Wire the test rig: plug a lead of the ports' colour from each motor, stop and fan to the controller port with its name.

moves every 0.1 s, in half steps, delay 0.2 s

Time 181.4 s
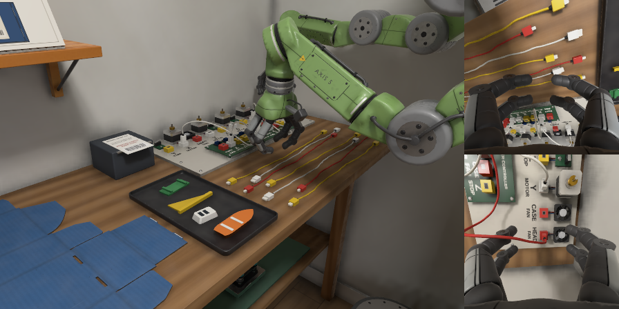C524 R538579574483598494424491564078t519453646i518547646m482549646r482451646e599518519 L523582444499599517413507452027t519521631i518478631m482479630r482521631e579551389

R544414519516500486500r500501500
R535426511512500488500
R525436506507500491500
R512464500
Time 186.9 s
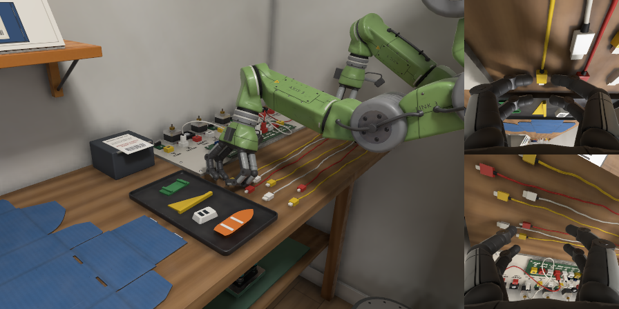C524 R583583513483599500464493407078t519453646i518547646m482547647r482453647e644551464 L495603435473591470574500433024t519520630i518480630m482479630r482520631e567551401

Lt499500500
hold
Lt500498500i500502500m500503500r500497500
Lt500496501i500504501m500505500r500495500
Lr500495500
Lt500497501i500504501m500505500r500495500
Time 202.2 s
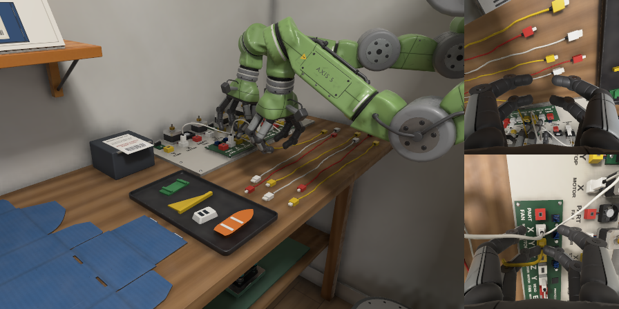C524 R500589491479598493426489567048t519469646i518533646m482509641r482493641e588529477 L523582444499599516413507452027t518522630i518479631m482479631r482521631e579549390

R507534495
hold
hold
R504520499
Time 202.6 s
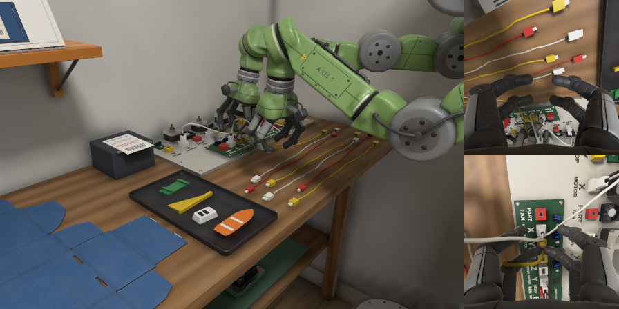C524 R500590491479598494426488567048t519469646i518533646m482510641r482493641e588529476 L523582444499599516413507452027t518522630i518479631m482479631r482521631e579549390

R502506500
R502500500
R502498500
R502498498r500518491
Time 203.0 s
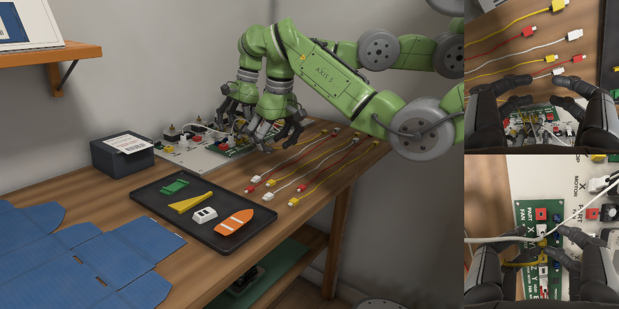C524 R500589491480598493426490567048t519469646i518533646m482509642r482493641e587529477 L523583444499599516413507452027t518522630i518479631m482479631r482521631e579550390

hold
hold
Rr500518490
Rt500501498i500499491m500498492r500501491
R502498498t500494494i500505492m500535492r500463492
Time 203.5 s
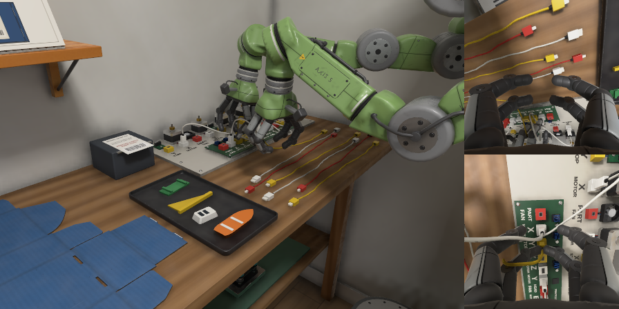C524 R500589491480598492426490567048t519469646i518533646m482509642r482493642e588529477 L523582444499599516413507452027t518522630i518479631m482479631r482521631e579549389

R504494499t500488500i500511502m500547499r500451499
R504486499t500485503i500515507m500541506r500458506
R508478499m500514507r500485507
R514458500502500498500m500498505r500502505
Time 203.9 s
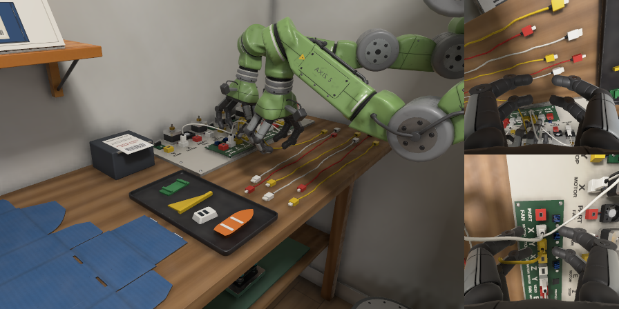C524 R500589491480598492426490567064t519460644i518540643m482543640r482457640e588528477 L523582444499599516413507452027t518522630i518479631m482479631r482521631e579549389

R523440506507500495500r500506504
R531426511509500491500m500496502r500504502
R538418514512500488500
R540414516514500486500e501464496
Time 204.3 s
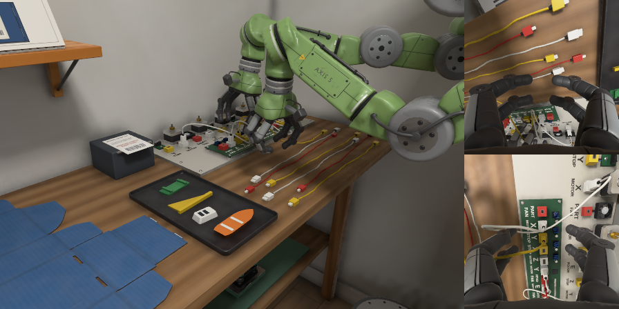C524 R503579492482598495426489566078t519453647i518547647m482548646r482452646e590524476 L523583444500599516413507452027t518522630i518479631m482479631r482521631e579549389

R538414516514500486500e499468496
R533422511510500489500e498466498
R523436506507500493500
R514464502
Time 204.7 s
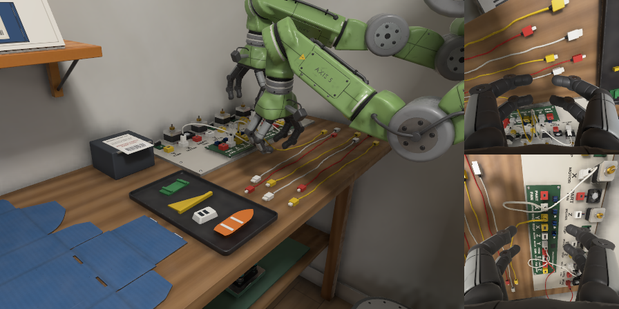C524 R511562495490599505425489565078t519453647i518547647m482547647r482453647e591517475 L523582444500599516413507452027t518522630i518479631m482479631r482521631e579549389

R506486501
hold
hold
hold
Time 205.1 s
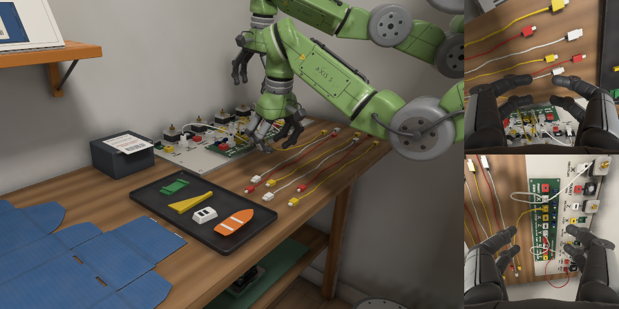C524 R513555495492599507425489565078t519453647i518547647m482547647r482453647e591514475 L523582444499599516413507452027t518522630i518479631m482479631r482521631e579549389

hold
hold
R504500499
hold
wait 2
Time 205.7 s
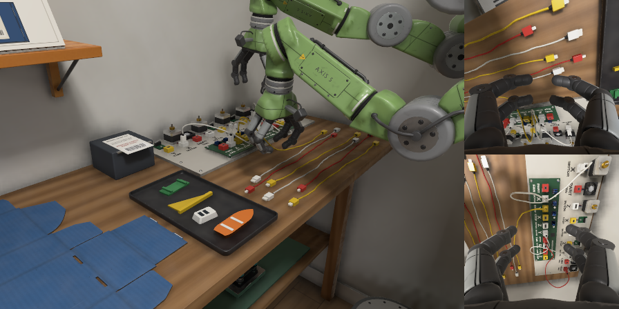C524 R513556495492599507425490565078t519453647i518547647m482547647r482453647e591514475 L523582444499599516413507452027t518522630i518479631m482479631r482521631e579549389

R521496509502500502500t500504499i500495497m500495497r500506497
R543494523505500507500t500509492i500489490m500489489r500511489
R569492539508500511500t500510490i500488486m500487485r500513485
R586492548512500512500t500510488i500488488m500489488r500511488
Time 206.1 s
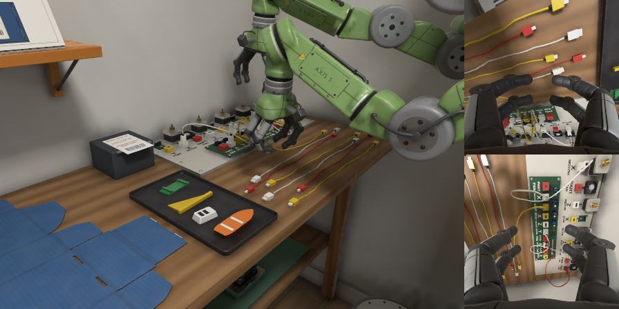C524 R517555497490599508425487565067t519458644i518541643m482540643r482460643e595516475 L522583444500599516413508452027t518522630i518479631m482479631r482521631e579549389

R595496553513500510500t500510491i500489493m500489494r500511494 L504498501500500502500
R595502553511500508500i500490497m500490498r500510498
R591516552510500502500t500504497i500494499m500494499r500506499
R587532550509502493500t500504499i500494500m500494500r500505500
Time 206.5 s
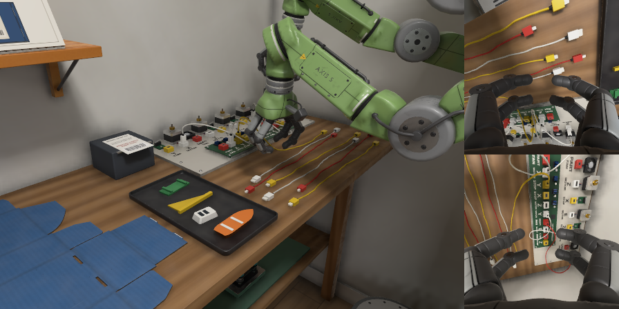C524 R535554508481597516427475563039t519471632i518526631m482526631r482474631e613526474 L523582444499599516413507452027t518522630i518479631m482479631r482521631e579549389

R582546547506502485500t500505500i500496500m500496500r500504500
R576558544505502481500t500506500r500503500
R574562544504502476500t500504499i500497498m500497498r500503498
R575562542502502474500t500508496i500489494m500489494r500511494
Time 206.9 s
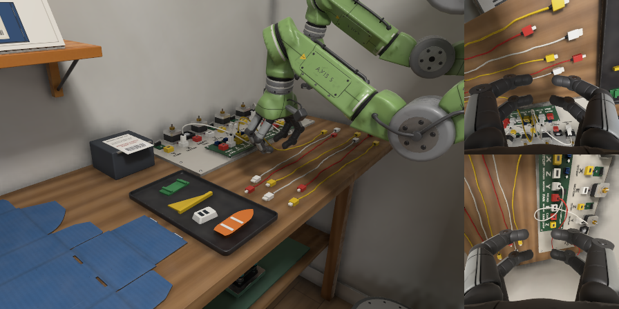C524 R552563518489597521425478563028t519476631i518521631m482520631r482480631e623534474 L523582445499599516413507452027t518522630i518479631m482479631r482521631e579549389

R575562542502502474500t499500500i500499500m500499500r500501500
R573562539502502476500t500503499i500494498m500495498r500506498
R567566537503502478500t500498502i500506503m500506503r500494503
R564574534503502478500i500505502
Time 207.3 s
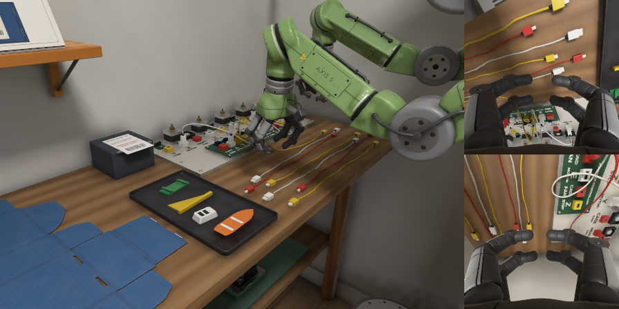C524 R568576527506597522423491563019t518481629i518515629m482515629r482485628e627538474 L523582445499599516413507452027t518522630i518479631m482479631r482521631e579549389

R550576528503502482500
R535572520502500486500
R521552511
R508530503
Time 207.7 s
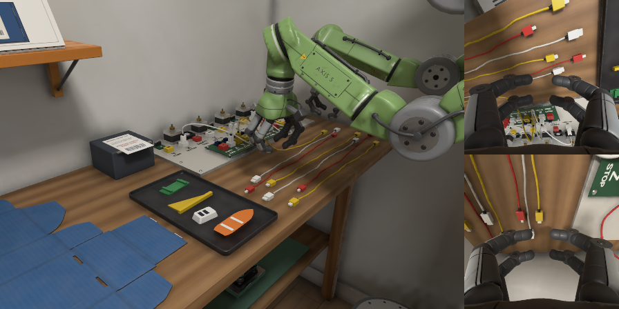C524 R579592533519595523423500564024t519480630i518520630m482520630r482480630e629545474 L523582445499599516413507452027t518522630i518479631m482479631r482521631e579549389

R500510498
hold
hold
hold
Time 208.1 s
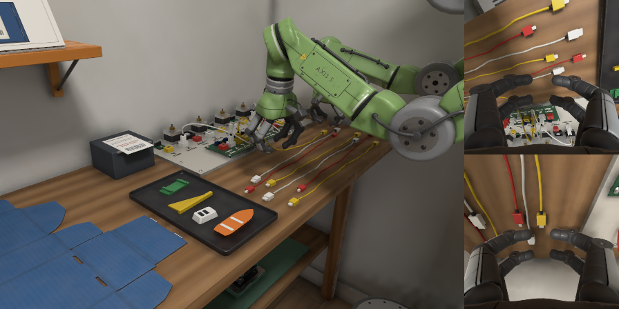C524 R580596533520595523423500564024t519479631i518520630m482520630r482480630e629547474 L523582445499599516413507452027t518522630i518479631m482479631r482521631e579549389

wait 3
R500498498
Re491538507
Re491538507
hold
R500502500
R498516500500502500500
R494528497
R496530497502502500500
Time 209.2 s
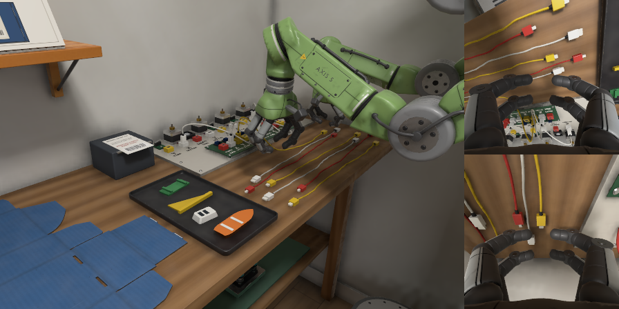C524 R580596533520595523423500564024t519479631i518520630m482520630r482480630e629547474 L523582445499599516413507452027t518522630i518479631m482479631r482521631e579549389

R498522500
R498512502
R495506505
R493506507
